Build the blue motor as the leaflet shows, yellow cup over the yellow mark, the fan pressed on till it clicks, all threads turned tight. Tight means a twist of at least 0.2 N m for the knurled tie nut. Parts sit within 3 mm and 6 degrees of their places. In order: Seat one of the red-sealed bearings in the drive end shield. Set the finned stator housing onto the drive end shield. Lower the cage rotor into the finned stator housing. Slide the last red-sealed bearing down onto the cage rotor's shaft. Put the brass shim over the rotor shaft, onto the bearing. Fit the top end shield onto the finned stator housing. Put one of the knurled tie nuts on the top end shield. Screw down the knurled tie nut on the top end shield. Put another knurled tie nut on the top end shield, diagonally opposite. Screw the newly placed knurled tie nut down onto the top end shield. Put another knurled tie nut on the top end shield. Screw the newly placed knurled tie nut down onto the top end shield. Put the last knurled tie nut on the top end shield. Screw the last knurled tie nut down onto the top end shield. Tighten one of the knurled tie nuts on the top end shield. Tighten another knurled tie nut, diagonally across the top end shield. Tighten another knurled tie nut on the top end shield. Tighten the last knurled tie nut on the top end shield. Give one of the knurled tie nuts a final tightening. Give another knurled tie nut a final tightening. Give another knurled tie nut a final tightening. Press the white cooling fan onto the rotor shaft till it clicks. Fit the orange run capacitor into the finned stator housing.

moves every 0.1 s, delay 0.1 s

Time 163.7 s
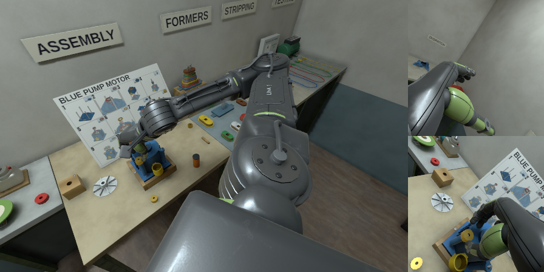C545 R445608339492600503410491542032t515523624i524570625m506571625r490541566l479539559e541552358 L372505197424517563565529570096t515512623i521394624m504394625r487393622l472396602e444524114 E435545

R506470511503504503500i500501500
R513482523506508507500
R519500535508513510500e534514484
R524514544510516511500e535517483 Le501501501
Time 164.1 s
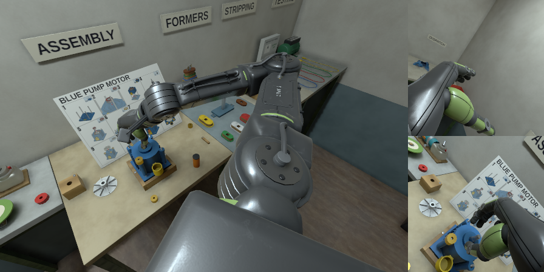C545 R448598345487599509413484547035t515522624i524572625m506571625r490541566l479539559e548552356 L372505197424516563565529570096t515512623i521394624m504394625r487393622l472396602e444524114 E435545

R526521548512518511500e530515482
R525523549511519510500
R524525550509520507500
R523524551504519504500
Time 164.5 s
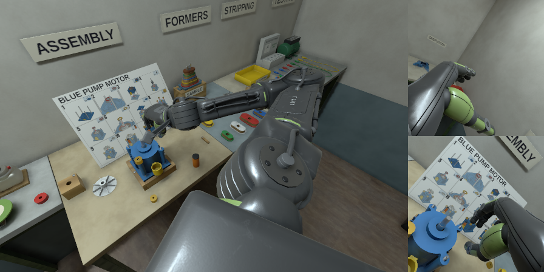C545 R459607368476592530435462566035t515522624i524572625m506572625r490541566l479539559e561558349 L372504197424516563565530570096t515512623i521394624m504394625r487393622l472396602e444524114 E435545

R523523552500519502500
R524523553495519500500
R523522553491518498500
R522521553487518496500
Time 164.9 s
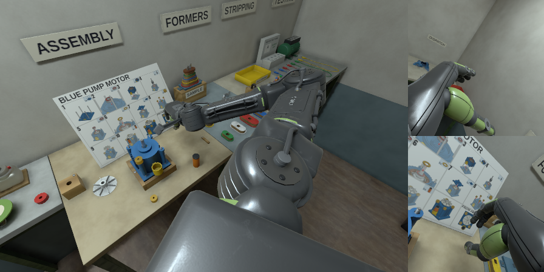C545 R468617389482592534455462581035t515522624i524572625m506572625r490541566l479539559e561557349 L372504197424516563565529570096t515512623i521394624m504394625r487393622l472396602e444524114 E435545

R521522552485518496500
R519523546485516496500
R516525538487513496500
R510521524492509498500
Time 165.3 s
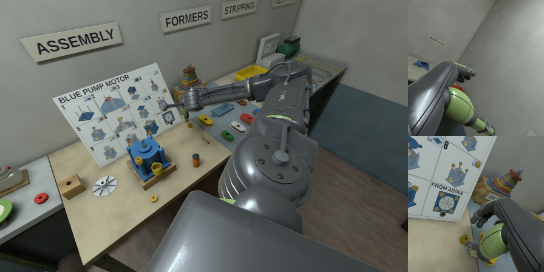C545 R477627411494599516476483596035t515522624i524572625m506572625r490541566l479539559e553555354 L372504197424517563565529570096t515512623i521394624m504394625r487393622l472396602e444524114 E435545

R505516511496505499500
R502508502
hold
R500498499
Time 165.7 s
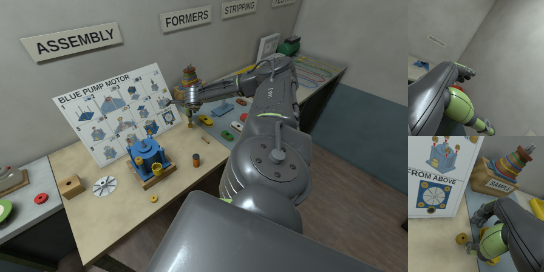C545 R480635417497600507485492599035t515522624i524572625m506572625r490541566l479539559e546554356 L372504197424517563565529570096t515512623i521394624m504394625r487393622l472396602e444524113 E435545

hold
R500499499
R500504499
R500509499
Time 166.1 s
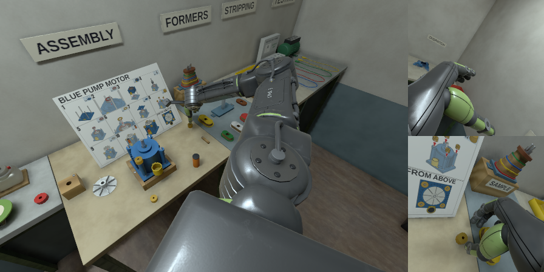C545 R480635417497600508484492598035t515522624i524572625m506572625r490541566l479539559e546554356 L372504197424517563565529570096t515512623i521394624m504394625r487393622l472396602e444524114 E435545

R500516498
R500521498
R500518499
R500512499e494505500
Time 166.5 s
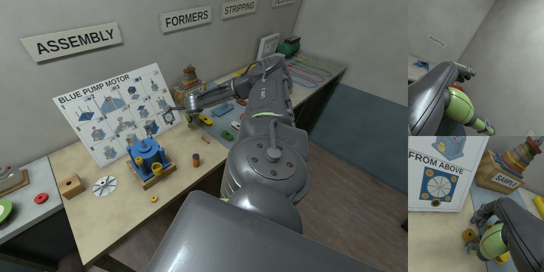C545 R480643417497600508484492598035t515522624i524572625m506572625r490541566l479539559e542555358 L372504197424517563565529570096t515512623i521394624m504394625r487393622l472396602e444524114 E435545

Re499505500
hold
R501499499
R500499499
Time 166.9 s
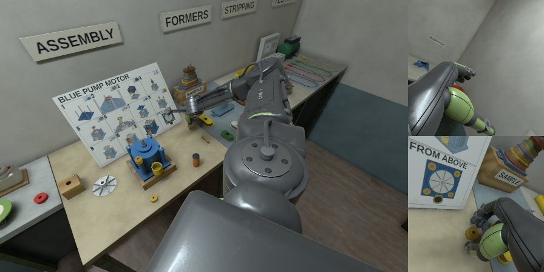C545 R480645417497600508485492598035t515521624i524572625m506572625r490541566l479539559e541556358 L372504197424516563565529570096t515512623i521394624m504394625r487393622l472396602e444524114 E435545

hold
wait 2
R499498498
hold
hold
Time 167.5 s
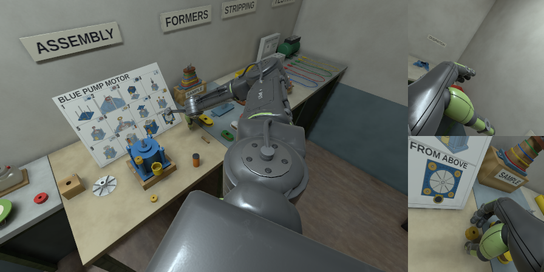C545 R480645417497600508484492598035t515521624i524572625m506572625r490541566l479539559e541556358 L372504197424517563565529570096t515512623i521394624m504394625r487393622l472396602e444524114 E435545

hold
Rt500505500i500495500m500495500
hold
Ri500495500m500495500
Rt500504500i500495500m500495500
